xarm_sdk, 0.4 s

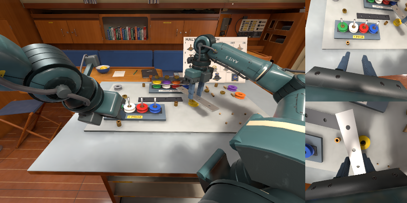R 348 -512 84, -3 2 -100, -23 -97 -1, 37. L 384 -155 137, 35 -47 -81, -81 -59 0, 38. Base. Head -40 33. Camera 97 -57 369, 64 -54 -55, -64 -77 0
right.set_servo_cartesian([348.1, -512.2, 83.9, -179.4, 1.9, -13.2])
right.set_gripper_position(289)
left.set_servo_cartesian([384.4, -154.7, 137.0, -179.9, -35.9, -53.7])
left.set_gripper_position(291)
base.move(0.0, 0.0, 0.0)
head.move(-40.0, 33.4)

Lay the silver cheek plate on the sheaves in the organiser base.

right.set_servo_cartesian([387.2, -450.8, 99.6, -179.0, 1.1, 4.2])
right.set_gripper_position(1)
left.set_servo_cartesian([384.3, -154.6, 136.9, -179.9, -35.9, -53.7])
base.move(-0.1, 0.0, 0.0)
